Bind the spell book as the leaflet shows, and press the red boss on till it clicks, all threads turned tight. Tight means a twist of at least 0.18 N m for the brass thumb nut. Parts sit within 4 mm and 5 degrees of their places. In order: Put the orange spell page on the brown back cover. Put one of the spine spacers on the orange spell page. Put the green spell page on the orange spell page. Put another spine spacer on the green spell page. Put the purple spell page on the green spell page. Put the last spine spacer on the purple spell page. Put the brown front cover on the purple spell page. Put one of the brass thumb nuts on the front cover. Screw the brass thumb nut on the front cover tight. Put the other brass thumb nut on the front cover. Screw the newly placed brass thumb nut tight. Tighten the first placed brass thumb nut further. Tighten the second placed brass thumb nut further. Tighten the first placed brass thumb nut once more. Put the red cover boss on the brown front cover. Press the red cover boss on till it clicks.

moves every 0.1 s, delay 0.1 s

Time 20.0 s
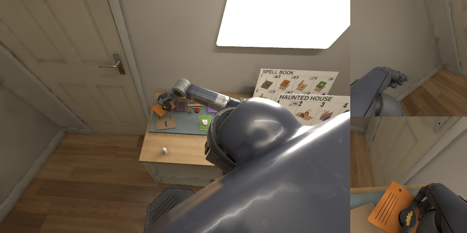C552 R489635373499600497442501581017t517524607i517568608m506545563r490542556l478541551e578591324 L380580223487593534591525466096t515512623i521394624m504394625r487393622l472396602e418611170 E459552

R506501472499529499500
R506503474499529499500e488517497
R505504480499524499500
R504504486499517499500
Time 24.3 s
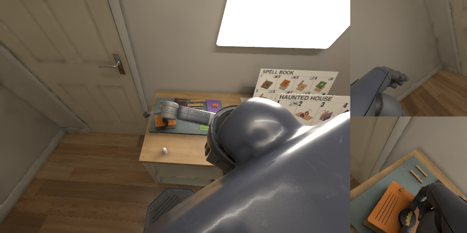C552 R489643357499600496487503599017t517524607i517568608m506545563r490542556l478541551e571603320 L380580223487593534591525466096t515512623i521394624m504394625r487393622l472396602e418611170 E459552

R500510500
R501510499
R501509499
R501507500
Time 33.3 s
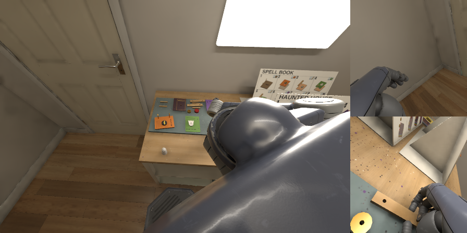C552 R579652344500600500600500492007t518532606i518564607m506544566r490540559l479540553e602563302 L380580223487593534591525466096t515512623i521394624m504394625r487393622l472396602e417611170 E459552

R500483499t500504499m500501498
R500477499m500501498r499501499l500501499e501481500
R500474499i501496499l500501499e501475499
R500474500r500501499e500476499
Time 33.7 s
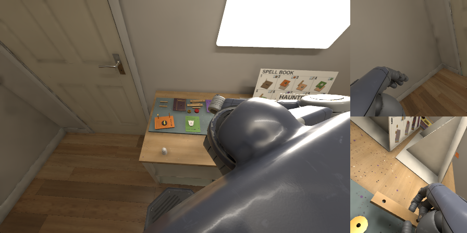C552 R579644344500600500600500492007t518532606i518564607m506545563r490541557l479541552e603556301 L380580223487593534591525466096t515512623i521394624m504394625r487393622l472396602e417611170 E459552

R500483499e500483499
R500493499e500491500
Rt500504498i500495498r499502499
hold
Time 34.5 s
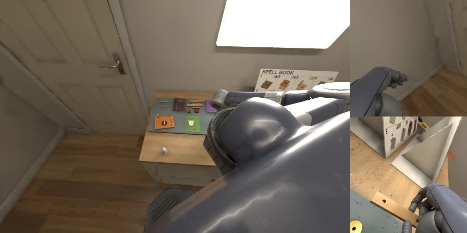C552 R578638344500600500600500493007t518532605i518563608m506545563r489543556l478542551e602551302 L380580223487593534591525466096t515512623i521394624m504394625r487393622l472396602e417611170 E459552

R463497510501478500500
R454497512501474501500e484500529
R450497512500473501500e481501532
R449498512500472500500e479502533
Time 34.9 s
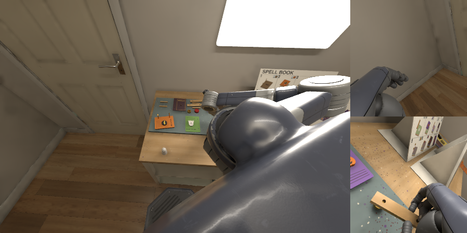C552 R561636349499600500596500527007t518532605i518563608m506545563r489543556l478542551e597551314 L380580223487593534591525466096t515512623i521394624m504394625r487393622l472396602e417611170 E459552

R449498512501473500500e476502533
R450499512501474501500e475501530
R450499512501474501500
R450500512501473500500
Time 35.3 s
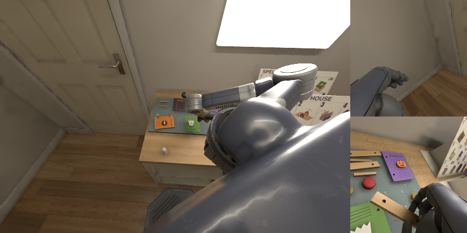C552 R539636355499600500577500564007t518532605i518563608m506545563r489543556l478542551e586552328 L380580223487593534591525466096t515512623i521394624m504394625r487393622l472396602e417611170 E459552

R450500512501473500500e474502523
R451500512500474501500e473498520
R451500512500474501500e473496518
R450501512501473501500
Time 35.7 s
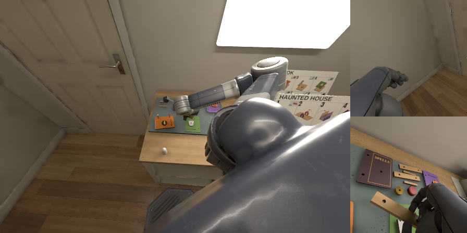C552 R517636361499600500546500589007t518532605i518563608m506545563r489543556l478542551e574552338 L380580223487593534591525466096t515512623i521394624m504394625r487393622l472396602e417611170 E459552

R450502512501472501500
R453502511501473500500e477498512
R463502509501478500500
R475502506501484501500
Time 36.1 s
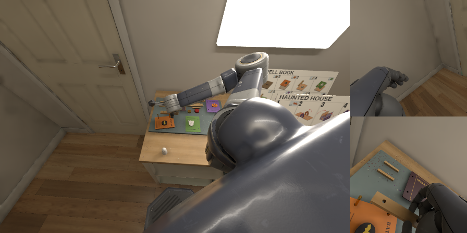C552 R496637367499600501506499600007t518532605i518563608m506545563r489543556l478542551e564552343 L380580223487593534591525466096t515512623i521394624m504394625r487393622l472396602e418611170 E459552

R488502503500491501500
hold
hold
hold
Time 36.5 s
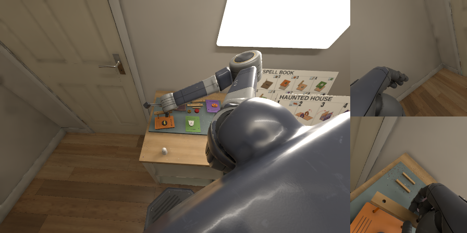C552 R491638369499600501495499600007t518532605i518563608m506545563r489543556l478542551e563552344 L380580223487593534591525466096t515512623i521394624m504394625r487393622l472396602e418611170 E459552

R502501498501501501500
R502503498
R502503499
R501502500
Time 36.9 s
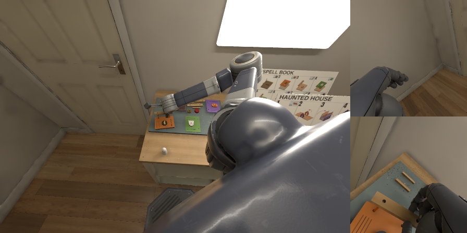C552 R491639368498600502496498600007t518532605i518563608m506545563r489543556l478542551e564553343 L380580223487593534591525466096t515512623i521394624m504394625r487393622l472396602e418611170 E459552

hold
R500501499
R501501499
R501501499
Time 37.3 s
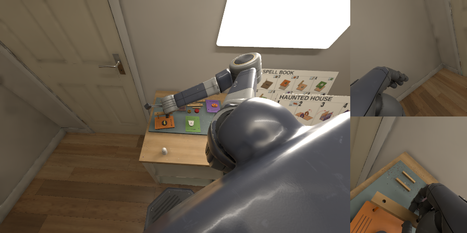C552 R491640369498600502496498600007t518532605i518563608m506545563r489543556l478542551e564554344 L380580223487593534591525466096t515512623i521394624m504394625r487393622l472396602e418611170 E459552

R501501499
R500501500500499500500
R500501499500501500500
R500501499500503500500
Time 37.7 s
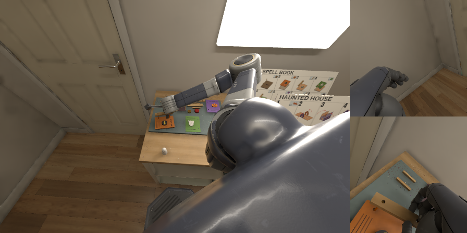C552 R491640369498600502495498600006t518532605i518563608m506545563r489543556l478542551e564554344 L380580223487593534591525466096t515512623i521394624m504394625r487393622l472396602e418611170 E459552

R501500499500501501500
R501500500
R501502500500499500500
R500503499
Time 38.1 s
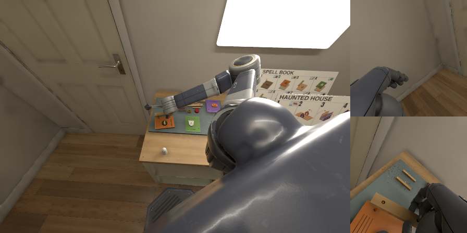C552 R491641369497600502497498600006t518532605i518563608m506545563r489543556l478542551e564555344 L380580223487593534591525466096t515512623i521394624m504394625r487393622l472396602e418611170 E459552

hold
hold
hold
R501504499501500496500e490499504
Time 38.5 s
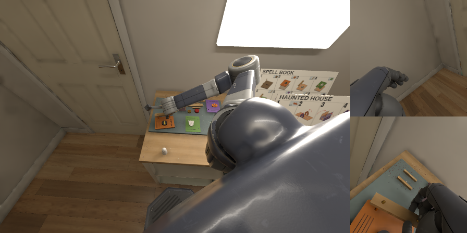C552 R491642368498600502496498600006t518532605i518563608m506545563r489543556l478542551e564556344 L380580223487593534591525466096t515512623i521394624m504394625r487393622l472396602e418611170 E459552

R500509499501500492500e479500508
R499510500501500488500
R498510500501500484500
R498510499501501483500
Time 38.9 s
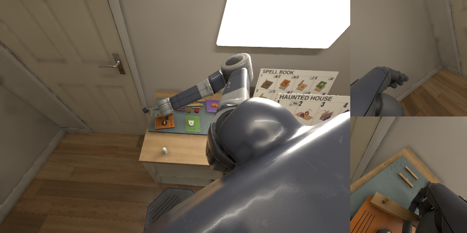C552 R491645369512599503496498600006t518532605i518563608m506545563r489543556l478542551e552556348 L380580223487593534591525466096t515512623i521394624m504394625r487393622l472396602e417611170 E459552

R498510498501501483500
R498508498501500485500
R498505499501500488500
R499504499500500493500
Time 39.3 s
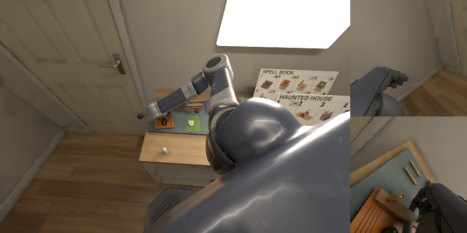C552 R491648369535594504497497600006t517532605i518563608m506545563r489544555l478542551e539559350 L380580223487593534591525466096t515512623i521394624m504394625r487393622l472396602e417611170 E459552

R499503498
hold
hold
Rt500502500i500498499
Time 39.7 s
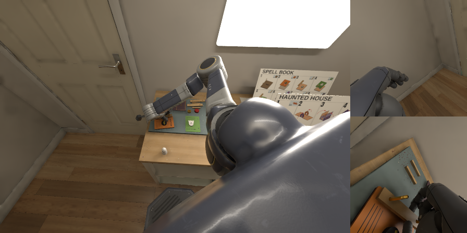C552 R491648369539592503497498600006t517532605i518563608m506545563r489544555l478542551e538559350 L380580223487593534591525466096t515512623i521394624m504394625r487393622l472396602e417611170 E459552

Rt501500500i500499500
Rt500498500i500502500
Rt500497500i500503500
Rt500495501i500504499
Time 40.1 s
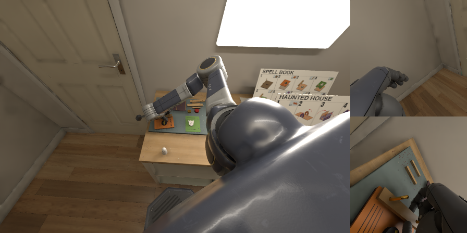C552 R491648369539592503497498600009t517531605i518565608m506545563r489544555l478542551e538559350 L380580223487593534591525466096t515512623i521394624m504394625r487393622l472396602e417611170 E459552

Rt500497500
hold
hold
hold
hold
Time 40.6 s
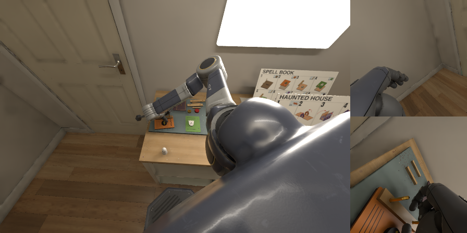C552 R491648369539592503496498600013t517528605i518568607m506545563r489544555l478542551e537559350 L380580223487593534591525466096t515512623i521394624m504394625r487393622l472396602e418611170 E459552

R501498499e499497500
R501492499e500493500
R501481500t500499500m500499503r500498502l500499501e503486499
R501471499t500499501i500500501m500499506r500499504l500499503e506482499
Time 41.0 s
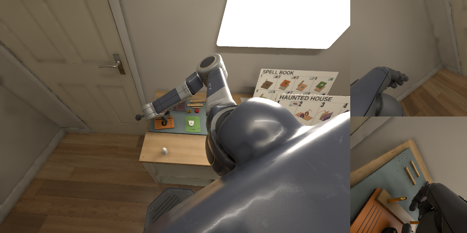C552 R491645368539592503496498600013t517527605i518568607m506544563r489543556l478541551e538556350 L380580223487593534591525466096t515512623i521394624m504394625r487393622l472396602e418611170 E459552

R501466499t500499501m500500507r500498507l501497504e508479499 Le499500500
R501468499t500499501m500500506r500500505l501499505e506480498
R501481500m500500506r500499502
Rr500500502l500500503
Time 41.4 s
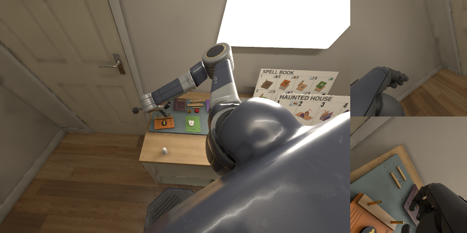C552 R491633368539592503496498600014t517526606i518568608m506544571r490542562l478539556e541548350 L380579223487593534591525466096t515512623i521394624m504394625r487393622l472396602e417611170 E459552

Rm500500503r500500502
Rr500500502l500500502
Rr500500502l501500502
hold
R504497499502504501500t499492500i499508499r500499501
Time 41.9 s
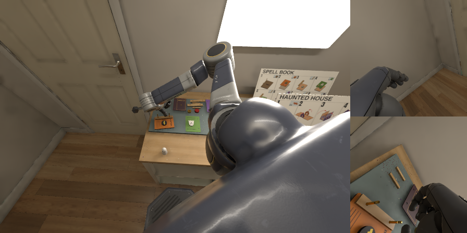C552 R491633368539592503496498600015t517526607i518568608m506544574r490541565l478539559e541548349 L380579223487593534591525466096t515512623i521394624m504394625r487393622l472396602e417611170 E459552

R509494498504511504500t498491500r500499501
R516493496506518506500t499493500
R522494494508524507500i499503500
R525496493509528508500e510506500
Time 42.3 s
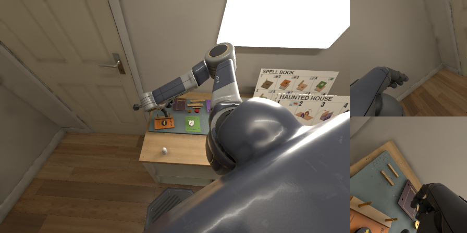C552 R496630367533594503517491598027t516518607i517576607m506544574r490540566l479539560e544550349 L380579223487593534591525466096t515512623i521394624m504394625r487393622l472396602e417611170 E459552

R527497493508530508500
R527499493507530508500e509504498
R527502493507530507500e508500498
R528502493506530507500e514503497 Le499499500
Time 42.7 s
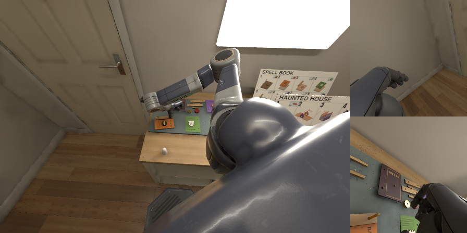C552 R507630364523597502559485579027t516518607i516576607m506544574r490540566l479539560e549551348 L380579223487593534591525466096t515512623i521394624m504394625r487393622l472396602e417610169 E459552

R527503493505530508500e517500497
R527507494504531508500e516499496 Le503500502
R527510493503531507500e519506495
R527512493502530507500e525513492 Le496500498
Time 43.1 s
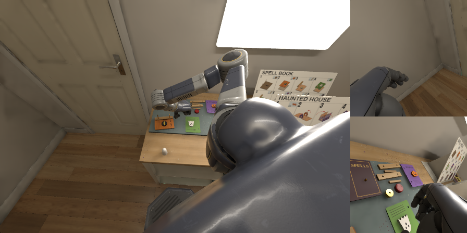C552 R518633361512599501590489543027t516518607i516577607m506544574r490540566l479539560e557553346 L380580223487593534591525466096t515512623i521394624m504394625r487393622l472396602e418612170 E459552

R526516494501530508500e527516490
R522520494500527507500
R517520495500521505500
R510516497500513503500
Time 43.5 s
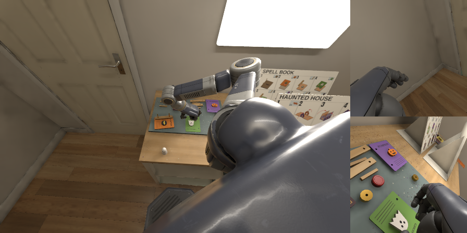C552 R528640358502600500600498501027t516518607i516577607m506544574r490540566l479539560e567560342 L380579223487593534591525466096t515512623i521394624m504394625r487393622l472396602e417611170 E459552

R504507498500505501500
hold
R500499499
R500499499500500500500
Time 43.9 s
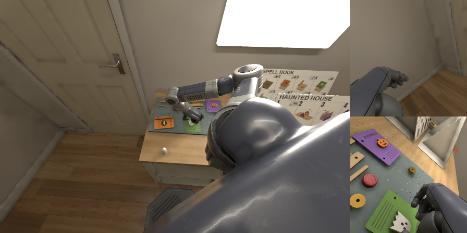C552 R529643357500600500600500493027t516518607i516577607m506544574r490540566l479539560e568561341 L380579223487593534591525466096t515512623i521394624m504394625r487393622l472396602e417611170 E459552

R500505499
R499514498
R499517498
R500514499501499500500
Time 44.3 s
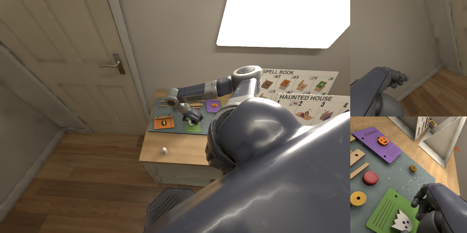C552 R529647357500600500600500493027t516518607i516577607m506544574r490540566l479539560e567565341 L380579223487593534591525466096t515512623i521394624m504394625r487393622l472396602e417611170 E459552

R500509499e497503501
R501505499500500500500e498500501
R501503500
hold
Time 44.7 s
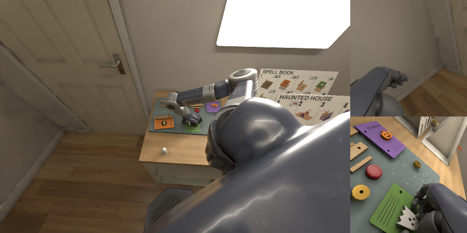C552 R529651357500600500600500494027t516518607i516577607m506544574r490540566l479539560e566566342 L380580223487593534591525466096t515512623i521394624m504394625r487393622l472396602e418611170 E459552

R500500499
hold
hold
Rt501505500i501495500
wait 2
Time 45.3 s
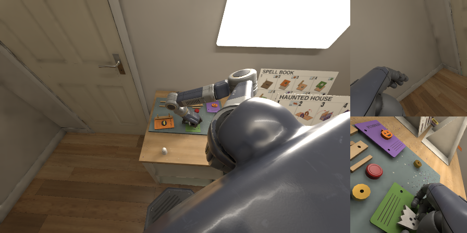C552 R529651357500600500600500494024t516520607i516574607m506544574r490540566l479539560e566566342 L380580223487593534591525466096t515512623i521394624m504394625r487393622l472396602e417611170 E459552

Rt500502500i500495500
Ri500495500
Rt500499500i500495500
Rt500496500i501495500
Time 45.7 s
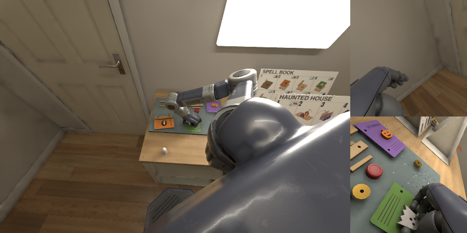C552 R529651357500600500600500494018t517523607i517568607m506544574r490540566l479539560e566566342 L380580223487593534591525466096t515512623i521394624m504394625r487393622l472396602e417611170 E459552

Ri501495500
Ri501495500
Ri500495500
Ri500495500
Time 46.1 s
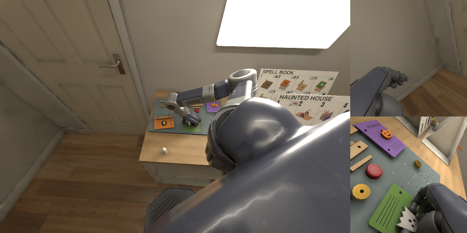C552 R529651357500600500600500494019t517519607i518563608m506544574r490540566l479539560e566566342 L380580223487593534591525466096t515512623i521394624m504394625r487393622l472396602e417611170 E459552

Rt500502499i500499499
Rt500505499i500498498m500500498r500500498l500500498
Rt500506499m500500497r500500497l501500497
Rt500505499i501495498
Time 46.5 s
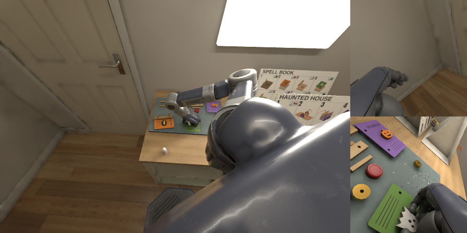C552 R529651357500600500600500494016t517522607i518563608m506544572r490540564l479539558e566566342 L380580223487593534591525466096t515512623i521394624m504394625r487393622l472396602e417611170 E459552

Rm500500497r500500497l501501497
Ri501493498m500500497r500500497
Ri501493497m500500497l500500498
Rm500500497r500500497l500500498
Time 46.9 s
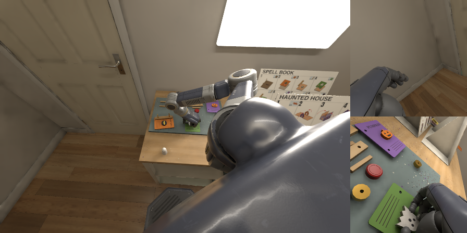C552 R529651357500600500600500494015t517523607i518563608m506544569r490540561l479540555e566566342 L380580223487593534591525466096t515512623i521394624m504394625r487393622l472396602e417611170 E459552

R500499500t500503498m500500497l500500498
R500496500m500500497r500501497l500501498
R501493499m500500497l500501498
R501490499m500500497r500501498
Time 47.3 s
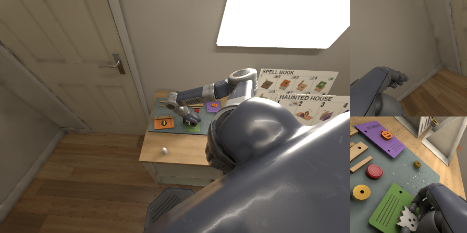C552 R529650357500600500600500494015t517523607i518563608m506544565r490541558l478540553e567565342 L380580223487593534591525466096t515512623i521394624m504394625r487393622l472396602e418611170 E459552

R501485499t499504498m500501498r500501498l500501498
R501478499i501492497
R500475499m500501499r500501499l500501499
R500474499r500502499e502483500
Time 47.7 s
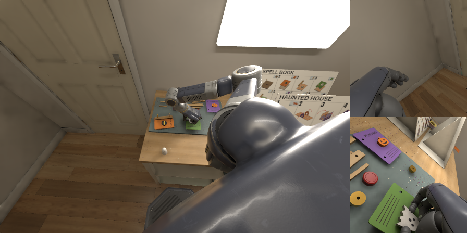C552 R529641357500600500600500494015t517523607i518564609m506545563r490542556l478541551e569561341 L380580223487593534591525466096t515512623i521394624m504394625r487393622l472396602e417611170 E459552

R500480500
R501490500
hold
hold
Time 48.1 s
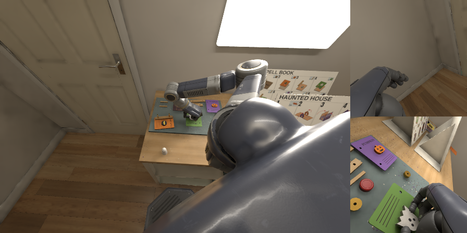C552 R529636357500600500600500494015t517523607i518564609m506545563r490543555l478542551e569557341 L380580223487593534591525466096t515512623i521394624m504394625r487393622l472396602e418611170 E459552

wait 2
R495498500500492500500
R489496501500483500500
R483495502500475500500
R480496503501470500500e486487506
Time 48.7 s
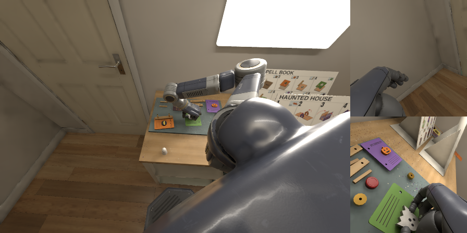C552 R525636358500600500599500511015t517523607i518564609m506545563r490543555l478542551e566556342 L380580223487593534591525466096t515512623i521394624m504394625r487393622l472396602e418611170 E459552

R477497504501468500500 Le499500500
R477498504500468500500
R476498504500469500500
R476498504501469500500e491488503
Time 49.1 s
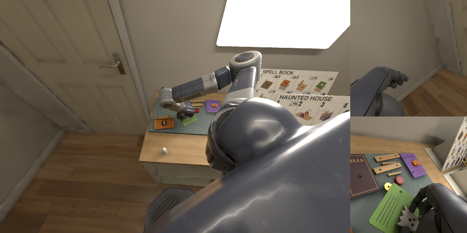C552 R515634360500600500583500556015t517523607i518564609m506545563r490543555l478542551e562551344 L380580223487593534591525466096t515512623i521394624m504394625r487393622l472396602e418611170 E459552

R476499504501468500500e493487502
R477500504500468500500e496489500
R476501503500468500500e499492499
R477500504501468500500e501492498
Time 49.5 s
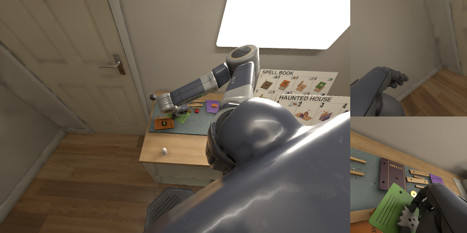C552 R505635363501600501547499588015t517523607i518564609m506545563r490543555l478542551e559546345 L380580223487593534591525466096t515512623i521394624m504394625r487393622l472396602e418612170 E459552

R477501504500469500500e502491498
R479502504500470500500e502491498
R484503503500475500500
R490503502501482501500
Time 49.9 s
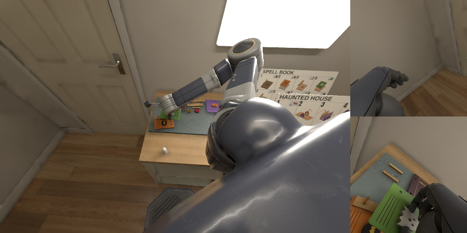C552 R495636365501600501502499600015t517523607i518564609m506545563r490543555l478542551e560543344 L380580223487593534591525466096t515512623i521394624m504394625r487393622l472396602e418611170 E459552

R495501501501491501500
hold
R501499499
Rt498503498i502491495
